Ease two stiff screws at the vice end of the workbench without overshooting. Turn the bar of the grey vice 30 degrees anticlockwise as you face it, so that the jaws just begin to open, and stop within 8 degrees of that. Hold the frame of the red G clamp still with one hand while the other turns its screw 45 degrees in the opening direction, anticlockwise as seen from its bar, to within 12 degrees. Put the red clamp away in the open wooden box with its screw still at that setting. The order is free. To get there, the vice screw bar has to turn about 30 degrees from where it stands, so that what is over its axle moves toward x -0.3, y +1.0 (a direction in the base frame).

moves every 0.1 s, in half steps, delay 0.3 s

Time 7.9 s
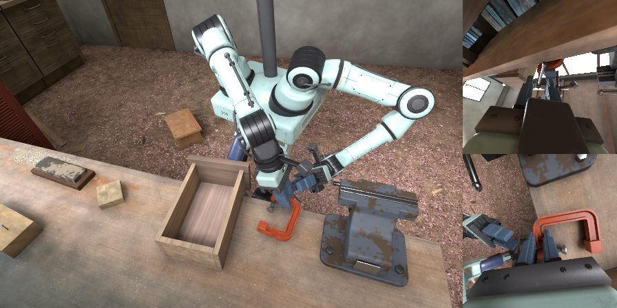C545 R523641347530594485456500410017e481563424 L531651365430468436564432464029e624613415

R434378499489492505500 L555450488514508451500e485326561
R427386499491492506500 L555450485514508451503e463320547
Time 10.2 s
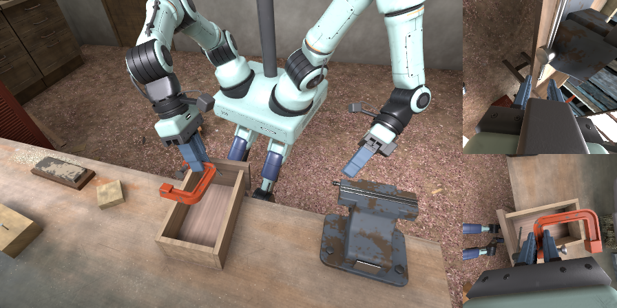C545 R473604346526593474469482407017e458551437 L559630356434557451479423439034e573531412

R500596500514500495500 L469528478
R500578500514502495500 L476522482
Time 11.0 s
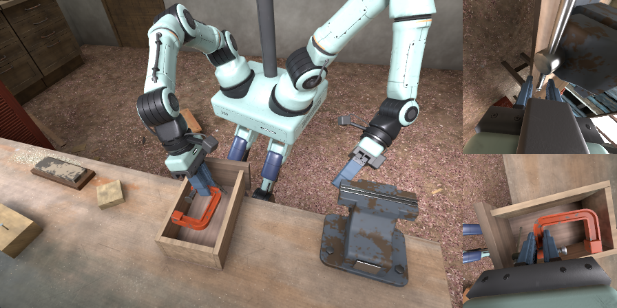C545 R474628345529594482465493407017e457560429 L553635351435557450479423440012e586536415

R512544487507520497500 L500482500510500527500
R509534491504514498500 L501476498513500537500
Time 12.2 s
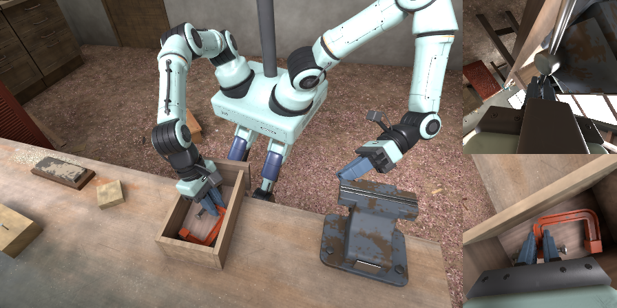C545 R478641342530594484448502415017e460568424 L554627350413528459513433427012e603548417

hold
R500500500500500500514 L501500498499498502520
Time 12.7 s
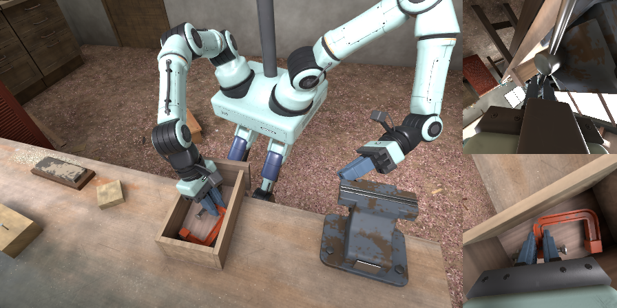C545 R478641342530594484448502415017e460568424 L554626350413526459515434426012e603549417

R500498500 L502498501
R498482499 L517492510
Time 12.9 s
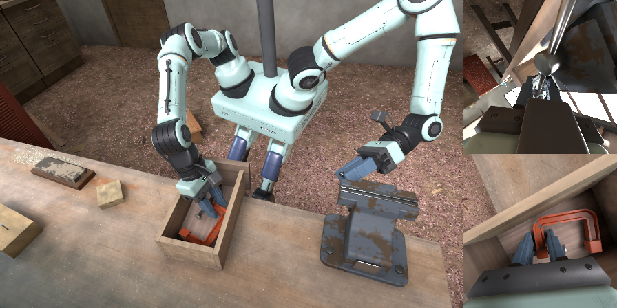C545 R478641342530594484448502415031e460568424 L555626350413526458516434426032e604549417

R498460499 L540486519500500500509
R500426497493500500500 L573478533
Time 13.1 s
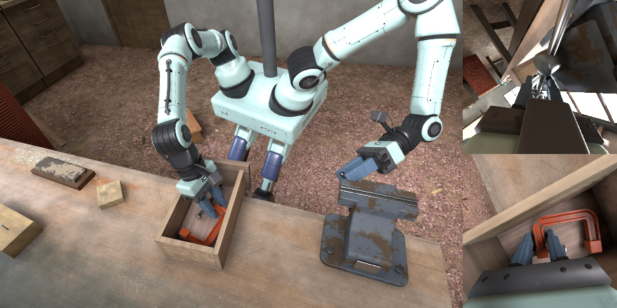C545 R478641342530594484448502415031e460568424 L555626350413526458516434426032e604549417

R501400498484500501500e490444535 L594472544500500500504e495482531
R501380506477500501500 L596472545e496484529
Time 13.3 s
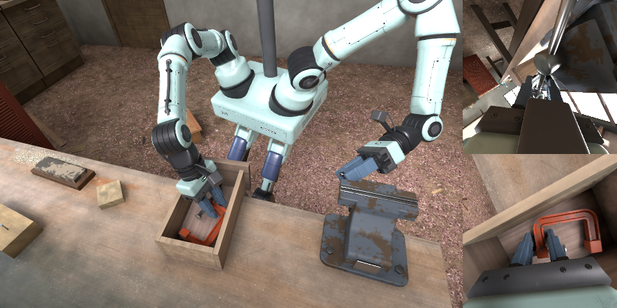C545 R478640342530594484448502415031e460567424 L556626351413526458516434426033e603548418

R500374517472500502506 L581476539e498490523
R499378536470500501500 L550486524
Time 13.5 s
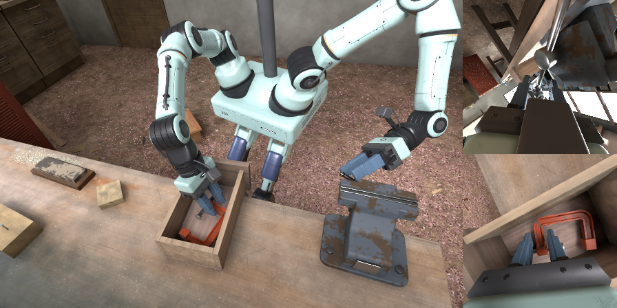C545 R477635342530594483448501415031e460564426 L561624353413526458516434426045e603547420

R501390553470500501503 L523492512
R501414557476500500500
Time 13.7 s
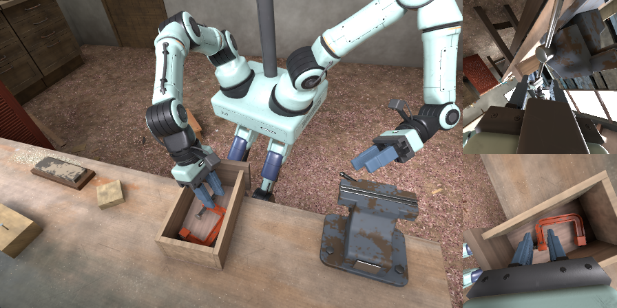C545 R478625342529593476448495415034e458557431 L570622357413526458516434426045e602545423

R502438551481500499500
R501464533 L500500500
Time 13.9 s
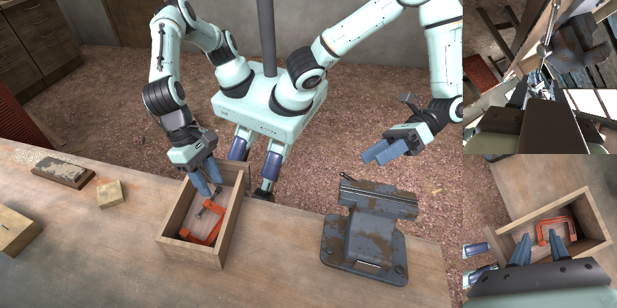C545 R477615345529590469448487416040e456548439 L574620359413526458516434426045e603545424

hold
hold
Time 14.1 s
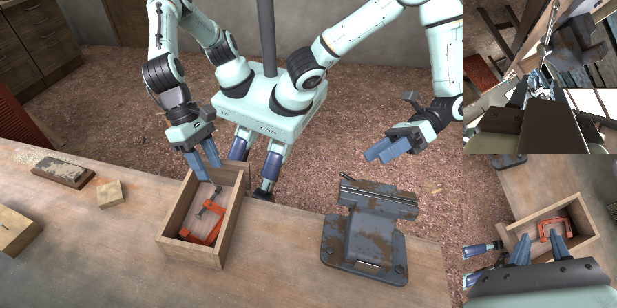C545 R478608350529588462448481417040e454542447 L574620360413526458516434426045e603545424

hold
hold
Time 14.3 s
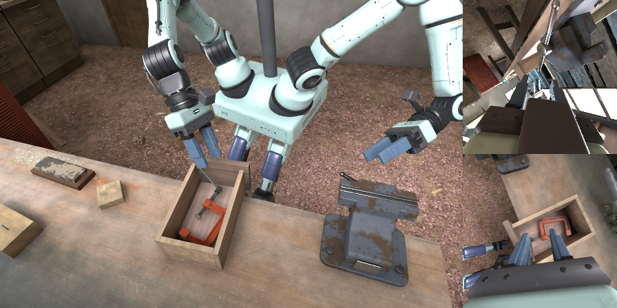C545 R478605352529587459448479417040e454540450 L574620360413526458516434426045e603545424

hold
hold
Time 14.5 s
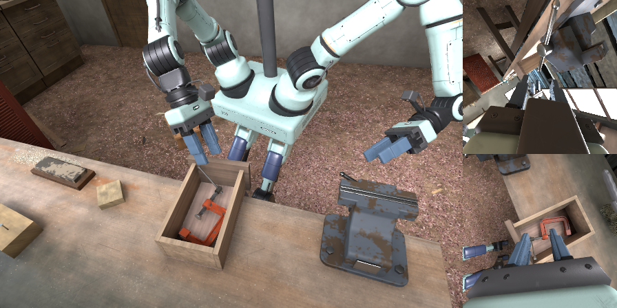C545 R478605353529586459448479417040e454540450 L574620360413526458516434426045e603545424

hold
hold
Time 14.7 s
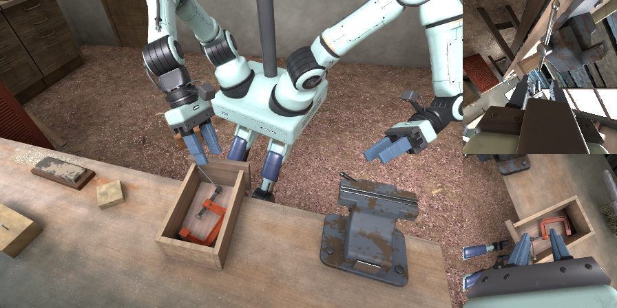C545 R478605353530586459448479417040e454540450 L574620360413526458516434426045e603545424

hold
hold
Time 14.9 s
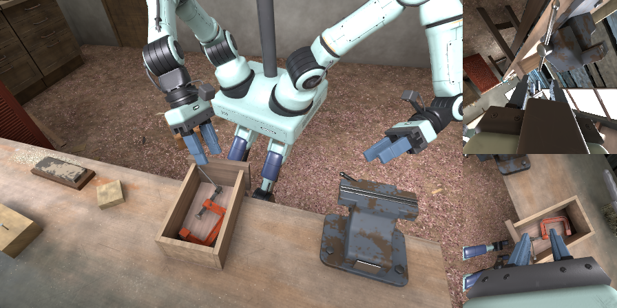C545 R478605353530586459448479417040e454540450 L574620360413526458516434426045e603545424

hold
hold
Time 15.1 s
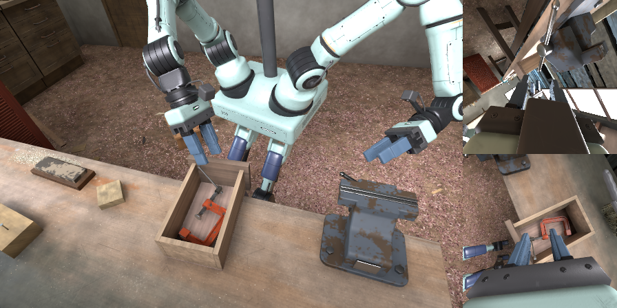C545 R478605353530586459448479417040e454540450 L574620360413526458516434426045e603545424

done
